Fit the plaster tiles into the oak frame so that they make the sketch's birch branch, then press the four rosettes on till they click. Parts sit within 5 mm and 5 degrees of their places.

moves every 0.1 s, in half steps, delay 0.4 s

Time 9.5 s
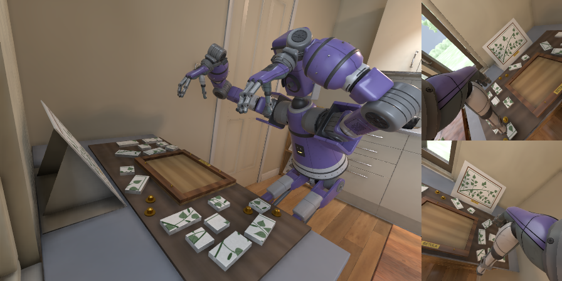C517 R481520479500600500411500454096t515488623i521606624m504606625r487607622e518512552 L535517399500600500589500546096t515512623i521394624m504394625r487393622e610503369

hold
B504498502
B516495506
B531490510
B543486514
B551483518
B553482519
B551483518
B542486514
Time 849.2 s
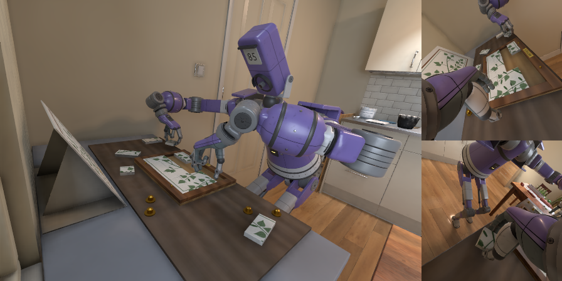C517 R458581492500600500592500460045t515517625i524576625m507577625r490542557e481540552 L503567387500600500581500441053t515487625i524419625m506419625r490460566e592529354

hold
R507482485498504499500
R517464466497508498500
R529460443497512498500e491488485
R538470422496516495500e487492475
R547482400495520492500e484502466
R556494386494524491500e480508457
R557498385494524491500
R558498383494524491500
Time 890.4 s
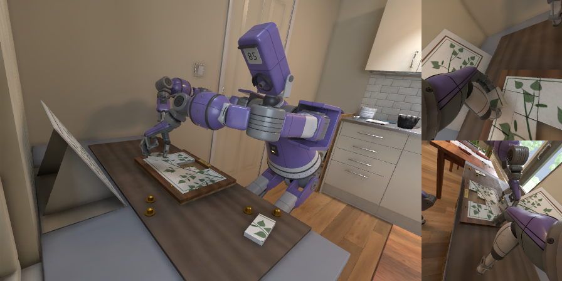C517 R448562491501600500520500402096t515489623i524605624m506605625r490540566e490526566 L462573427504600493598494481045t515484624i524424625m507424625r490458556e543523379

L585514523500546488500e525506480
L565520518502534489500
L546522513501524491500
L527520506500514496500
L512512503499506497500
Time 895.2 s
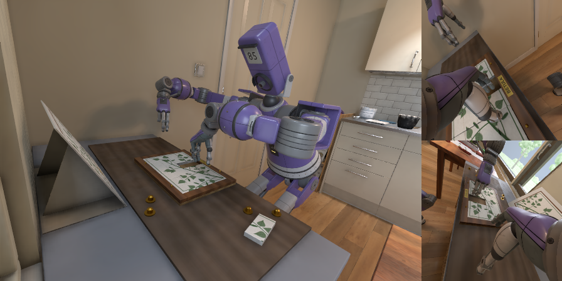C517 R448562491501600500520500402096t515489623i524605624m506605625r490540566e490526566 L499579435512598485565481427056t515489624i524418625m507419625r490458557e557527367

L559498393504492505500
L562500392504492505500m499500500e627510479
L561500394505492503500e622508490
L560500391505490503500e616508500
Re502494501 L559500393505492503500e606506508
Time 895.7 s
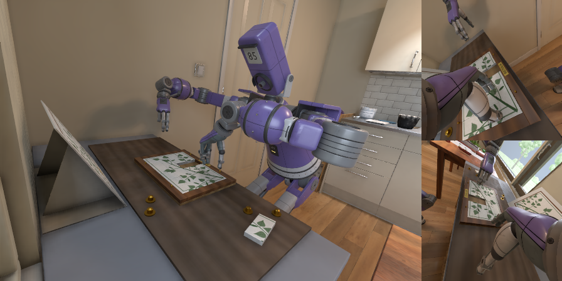C517 R448562491501600500520500402096t515489623i524605624m506605625r490540566e490526566 L510573415508599489570487430056t515489624i524418625m507418625r490460565e580527356

L558502395505492503500
L556504398505492503500
L551508405503492502500
L548518414503492502500
L539528432503494502500
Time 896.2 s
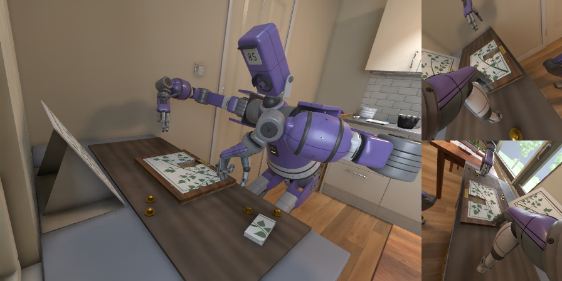C517 R448562491501600500520500402096t515489623i524605624m506605625r490540566e490526566 L526573386504600495576494435056t515489624i524418625m506418625r490460566e612530354

L529538447
L519542462500498500500
L510532480500498500500
L506520490
hold
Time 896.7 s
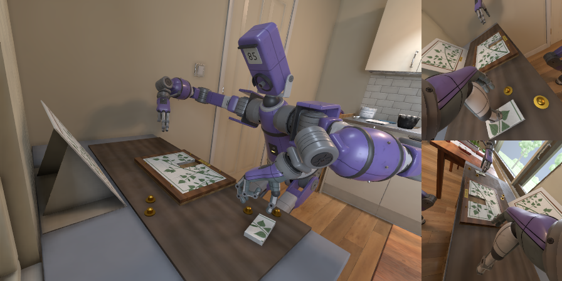C517 R448562491501600500520500402096t515489623i524605624m506605625r490540566e490526566 L539577363501600500580499440056t515489624i524418625m506418625r490460566e628531359

hold
hold
hold
hold
L498508499502500501500
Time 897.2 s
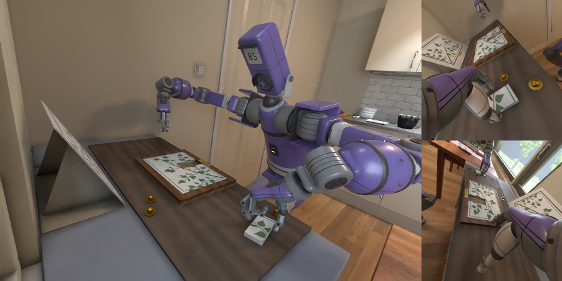C517 R448562491501600500520500402096t515489623i524605624m506605625r490540566e490526566 L542584357500600500581500441056t515489624i524418625m506418625r490460566e630532360

L498516499
L500518500
L499516502
L499510502
L500506500
hold
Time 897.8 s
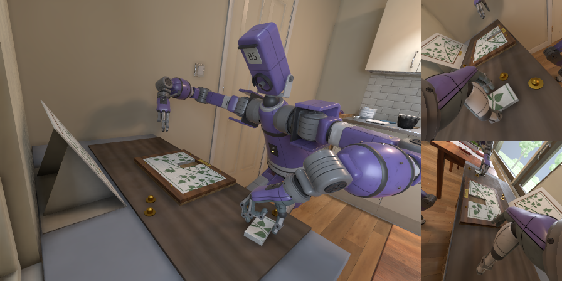C517 R448562491501600500520500402096t515489623i524605624m506605625r490540566e490526566 L542586357500600501581500441056t515489624i524418625m506418625r490460566e630532360

Lt500494500i500506500m500506500
Lt500489500i500511500m500511500
Lt500488500i500512500m500512500
Lt499500500i499500500m500501500
Lt500495499i499500500m500501499
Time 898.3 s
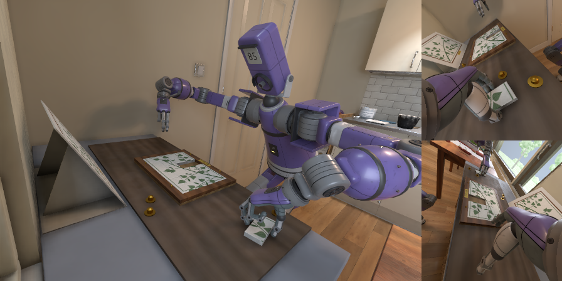C517 R448562491501600500520500402096t515489623i524605624m506605625r490540566e490526566 L542588357500600500581500441056t515489624i524418625m506418625r490460566e630533360

Lt501489498i499502499m500503498r500500497
Lt501487498i500505499m500505498
Lr500500497
L500496500t500488498i500507499m500507498r500500497
L500490500
L500480500r500500497
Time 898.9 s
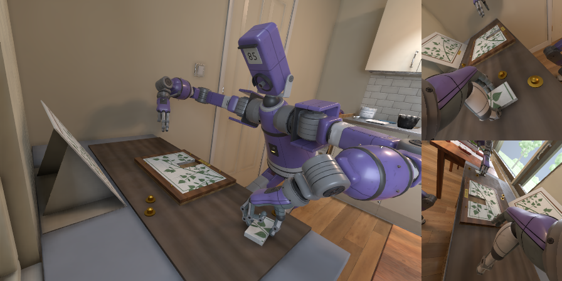C517 R448562491501600500520500402096t515489623i524605624m506605625r490540566e490526566 L542588357500600500581500441045t515484624i523423625m506423626r490460564e630533360

L500472500
L500470500t501488499r500499497
L500478500
L500486500
Lr500499499
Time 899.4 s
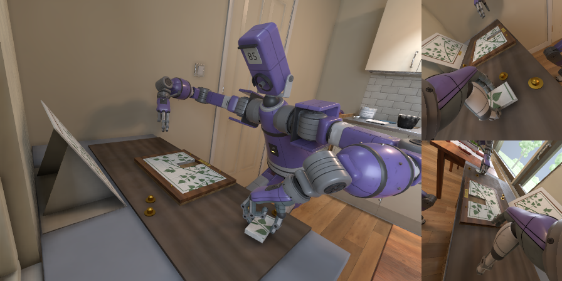C517 R448562491501600500520500402096t515489623i524605624m506605625r490540566e490526566 L542585357500600500581500441045t515484624i524424625m506424625r490460560e630532360

hold
hold
Lm500506499r500499499
hold
hold
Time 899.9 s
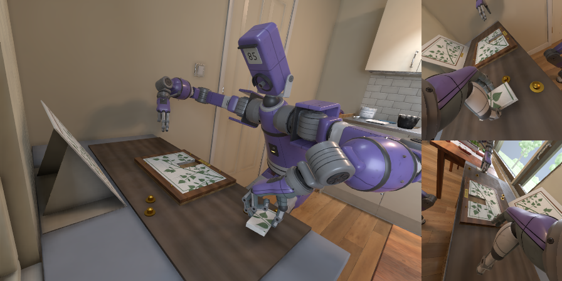C517 R448562491501600500520500402096t515489623i524605624m506605625r490540566e490526566 L542581357500600500581500441045t515484625i524424625m506424625r490458557e630532360

L490482515
L480464532500502500500
L463464555500504500500
L448474574500506500500e459490483
L435482594500508500500e441492481
L427490607500508500500e423496479
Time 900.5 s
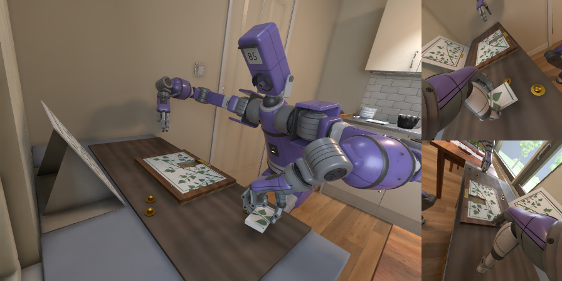C517 R448562491501600500520500402096t515489623i524605624m506605625r490540566e490526566 L541579359500600501581501441045t515484625i524424625m506424625r490457556e630532360

L425498614501508498500
L424498613501508498500t502487498
L423500617502508501500
L425500614502508501500e386492503
L424500613500510500500e377488514
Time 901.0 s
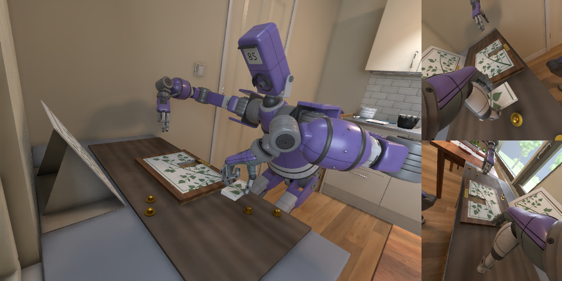C517 R448562491501600500520500402096t515489623i524605624m506605625r490540566e490526566 L525573382501600500577500436045t515484625i524424625m506424625r490457556e616530355

L422500611500510500500e375488525
L427502607502508501500
L432502603502506501500
L440508590499506502500
L448516574499506502500e422502545
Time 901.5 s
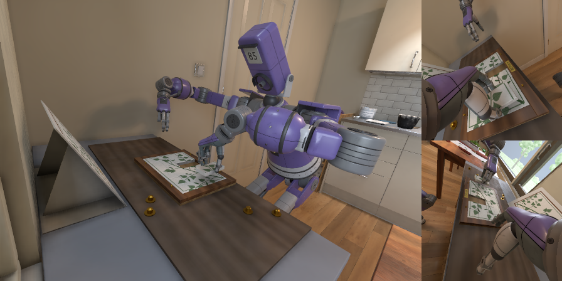C517 R448562491500600500520500402096t515489623i524605624m506605625r490540566e490526566 L504573413502600500571499430045t516484625i524424625m506424625r490457556e585529355

L461522553e444506536
L473524535502502501500e466510523
L484520521
L492514509
L498514503
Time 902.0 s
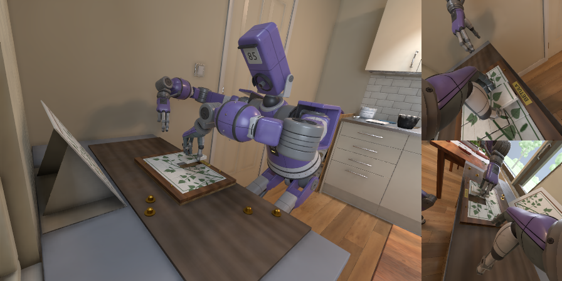C517 R448562491500600500520500402096t515489623i524605624m506605625r490540566e490526566 L488576437502600500567498425045t516484625i524424625m506424625r490457556e557528366

L500518500
hold
hold
L500500500
hold
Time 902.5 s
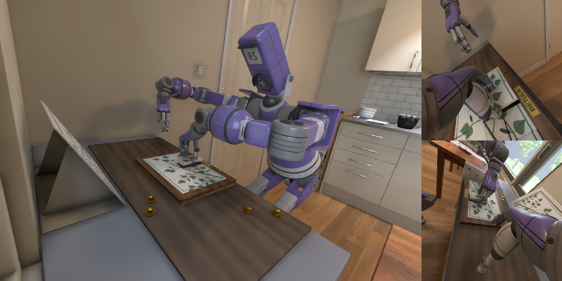C517 R448562491500600500520500402096t515489623i524605624m506605625r490540566e490526566 L485581442502600501566499425045t516484625i524424625m506424625r490457556e552531370

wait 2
L498500499499502502500t500488498
L498500499499504502500
L498502499
L500506500498502499500
L500508500
L500506500500500500500
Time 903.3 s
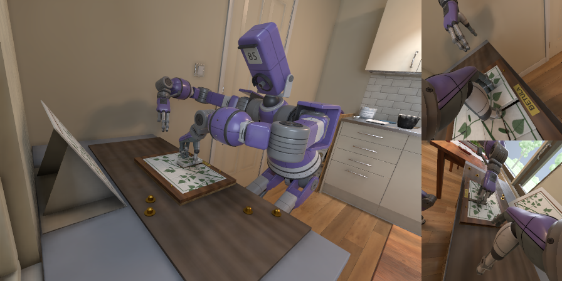C517 R448562491501600500520500402096t515489623i524605624m506605625r490540566e490526566 L485582441501600500566499425045t516484625i524424625m506424625r490457556e552532370

hold
hold
hold
hold
hold
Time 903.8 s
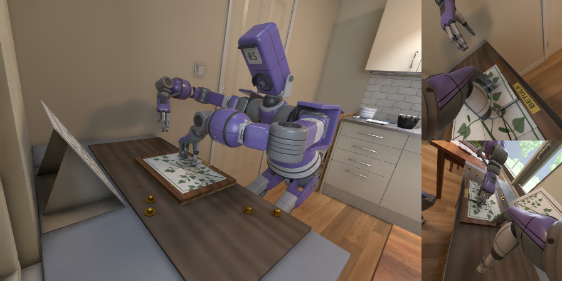C517 R448562491501600500520500402096t515489623i524605624m506605625r490540566e490526566 L485583441502600500565499424045t516484624i524424625m506424625r490457556e552533370

L500502500
L500504500502498501500t500491499i499504500m500505499
Lt500497500i500501500m500501500
Lt500501500i500499500m500499500
Lt500501500i500499500m500498500
Lt500502500i500498500m500498500
Lt500502500i500497500m500497500
Lt500503500i500497500m500496500
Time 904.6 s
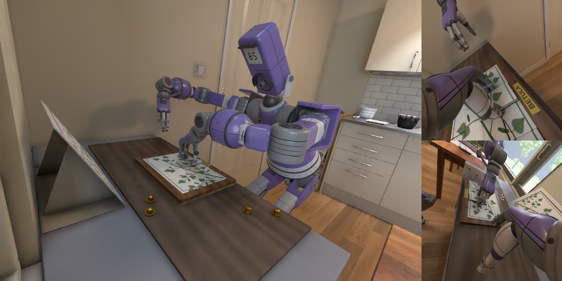C517 R448562491500600500520500402096t515489623i524605624m506605625r490540566e490526566 L485584441501600501565500424046t516485625i524424625m506424625r490457556e552533370

Lt500503500i500497500
Lt500503500m500497501
L503500499t500503500i500498500
L503496499
L500488500t500500499i501500500
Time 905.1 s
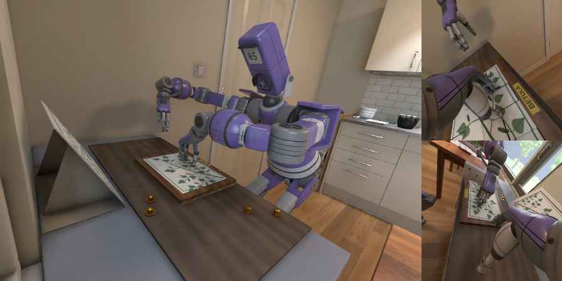C517 R448562491501600500520500402096t515489623i524605624m506605625r490540566e490526566 L485584441501600501565500424051t516487625i524421625m506420625r490457556e552533370

L501478498t499496500i500503500m500503500r500503510
L511470490t499491500i499509500m500509499
L527466477500502500500t500487500i499512500m500513499
L547468459500506500500t500489500i500512500m500512500e549482467
L565472442500506500500t500491500i500505500m500505500e573488456
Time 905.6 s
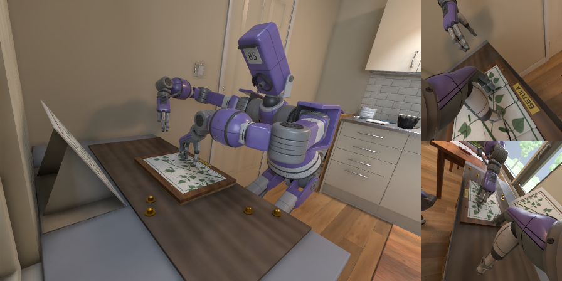C517 R448562491501600500520500402096t515489623i524605624m506605625r490540566e490526566 L485582441501600500565500424055t516489624i525419625m506418626r490457556e552533370

L585482426500508500500t500498500i500503500m500503500e598496451
L596494416500510500500t500497500e614502454
L602498411501510498500t500498499i500503499m500503499
L602500411499508497500t500499500i500501500m500501500
L601502413499508497500t500498500i500502500m500501500
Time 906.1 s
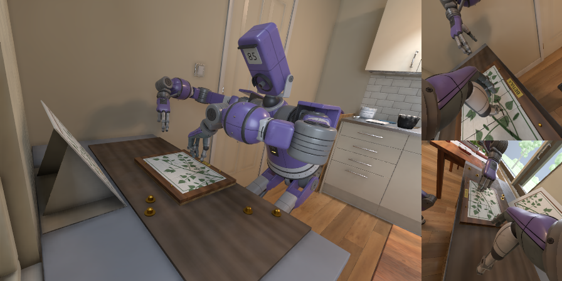C517 R448562491501600500520500402096t515489623i524605624m506605625r490540566e490526566 L497574431500600500563500422027t515474624i524433625m506432625r490460566e563529363

L602502411499510497500t500494499i499503500m500502500r500499498
L603502409498510499500t500500501i500499500m500499500r500499500
L600502414500510500500t500502500i500498500r500500501
L598504413501510498500
L589506419499508497500t500501500
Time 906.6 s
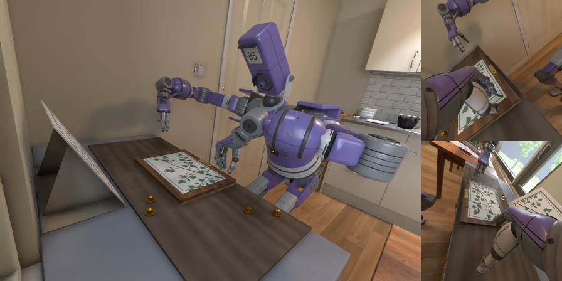C517 R448562491501600500520500402096t515489623i524605624m506605625r490540566e490526566 L524573407500600500556500417022t515472624i524435625m506435625r490460566e597531354

L577516431499508497500
L568526441499506497500
L550534456499504497500
L535538468
L521532482498502499500
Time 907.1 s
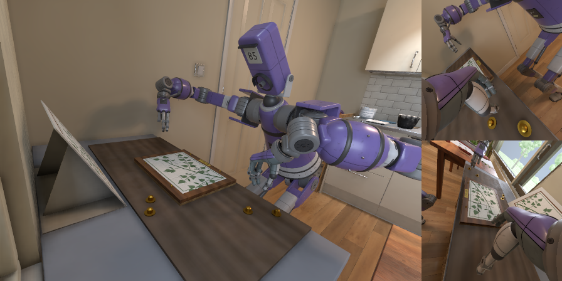C517 R448562491501600500520500402096t515489623i524605624m506605625r490540566e490526566 L549574385499600500549500413023t515472624i524434625m506434625r490460566e629531359

L510520492500502500500
L502508497
L501502498
hold
L500500500
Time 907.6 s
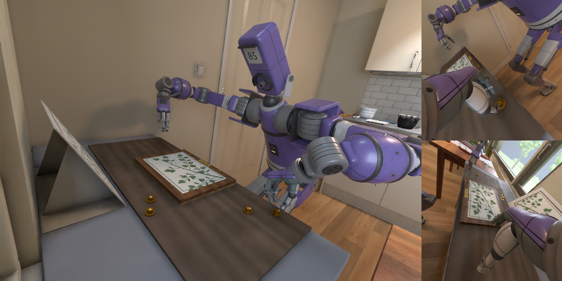C517 R448562491501600500520500402096t515489623i524605624m506605625r490540566e490526566 L559582377500600500546500411023t515472624i524434625m506434625r490460566e639530364

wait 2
L499510502
L499520502498500499500
L500522500
L500518500
L500514500
L500508500
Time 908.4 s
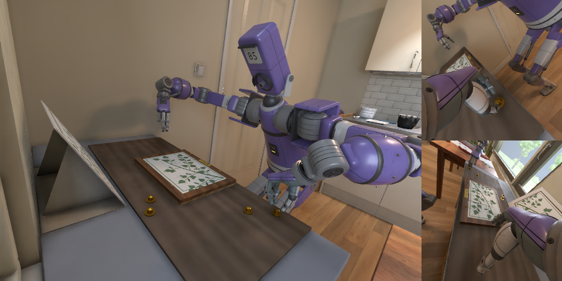C517 R448562491501600500520500402096t515489623i524605624m506605625r490540566e490526566 L559584376500600500546500411023t515472624i524434625m506434625r490460566e639530364

hold
hold
Lt500495500i500504500m500505500
hold
Lt500495500i500505500m500505500
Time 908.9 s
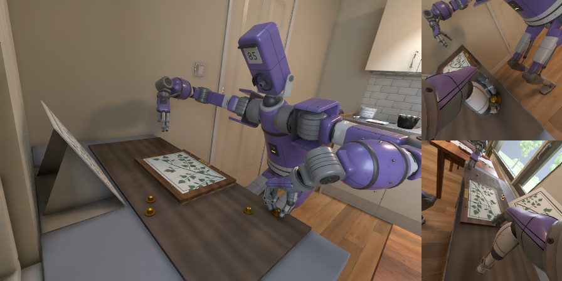C517 R448562491501600500520500402096t515489623i524605624m506605625r490540566e490526566 L559588376500600500546499411023t515472624i524434625m506434625r490460566e639531364

Lt500496500i500505500m500499500
Lt500501500i500505500m500499500
Lt500501500i500503500
Lt501492498i499503499m500505499r500500499
Lt501488497i499503498m500506498r500500497
L500498500t501488497i499505498m500506498
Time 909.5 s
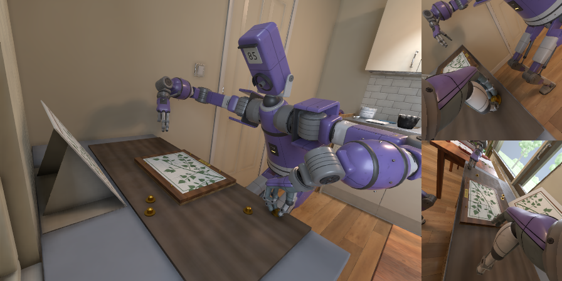C517 R448562491501600500520500402096t515489623i524605624m506605625r490540566e490526566 L559588376500600500546499411014t515467625i524440626m506437625r490460566e639531364

L500490500t501490497i499508497r500500497
L500482500t501490497i498511497m499504499r500500497
L502474501t502489496i498511496r500500497
L502472501t502488496i498512496m500505498
L500476500t503486496i498513496r500499498
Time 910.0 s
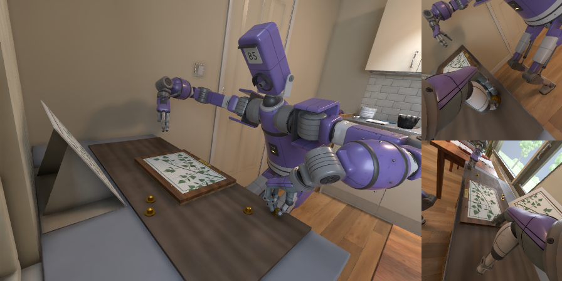C517 R448562491501600500520500402096t515489623i524605624m506605625r490540566e490526566 L559588376500600500546499411009t515465624i524439626m506441624r490460564e639531364

L500486500t503485495r500499498
Lt503484495i497513495m499505498r500499498
Lt502488496i497512496m499503499r500499498
Li497512495r500499498
hold
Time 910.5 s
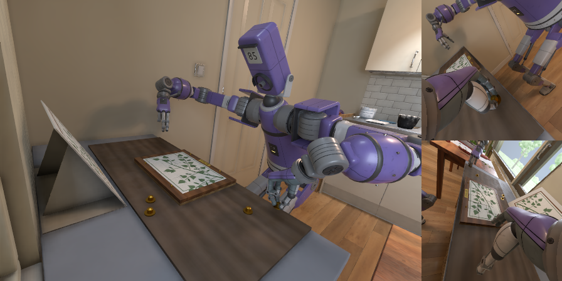C517 R448562491501600500520500402096t515489623i524605624m506605625r490540566e490526566 L560582376500600499546499411008t514464624i525439626m506443624r490460560e639530364

Lr500499499
hold
hold
L490478512
L477456525
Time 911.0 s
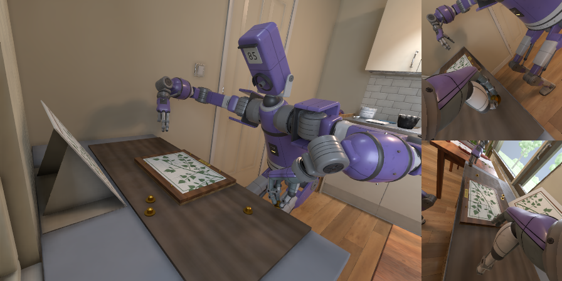C517 R448562491501600500520500402096t515489623i524605624m506605625r490540566e490526566 L560581376500600499546499411008t515464624i524439626m505444624r490458557e639530364

L461452546
L447462564
L432476580
L423488591t503487496i498514495
L421496594t503486495m500503498e395508471
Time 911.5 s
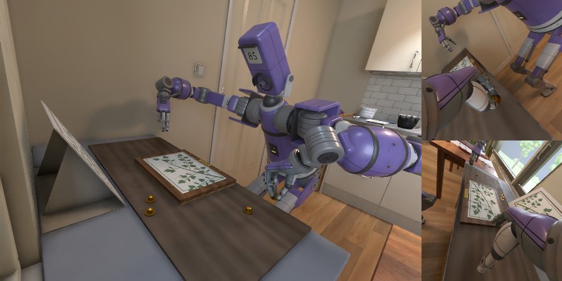C517 R448562491500600500520500402096t515489623i524605624m506605625r490540566e490526566 L556575380500600499546499411008t515464624i524439626m505444624r490457556e638530363

L422500597t503484494i497515494m500504498
L423502595t503482493i496514494m500505497
L427506589501500503500m500505498
L438514574e400504505
L449520562
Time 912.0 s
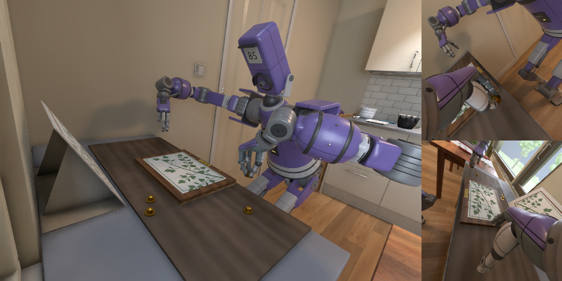C517 R448562491500600500520500402096t515489623i524605624m506605625r490540566e490525566 L537571403501600499546499411006t514464624i525441625m505444623r490457556e616533355

L461526546
L472530532
L484524518
L492516509
L498512503
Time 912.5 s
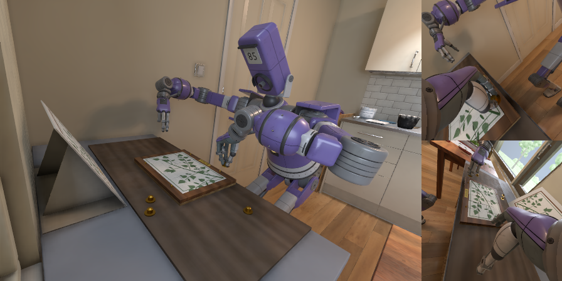C517 R448562491500600500520500402096t515489623i524605624m506605625r490540566e490526566 L521574423500600499546499411006t514463624i523440625m505444623r490457556e588535355

L500512500
hold
hold
L500500500
hold
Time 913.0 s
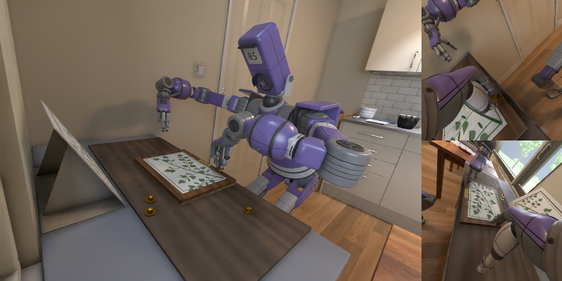C517 R448562491500600500520500402096t515489623i524605624m506605625r490540566e490526566 L518579427500600499546499411006t514463624i523440625m505444623r490457556e581538356

hold
L497502501499500497500
L497504501
L497508501501500498500
L500514500501500498500
L500516500
L500520500
L500520500i498513495
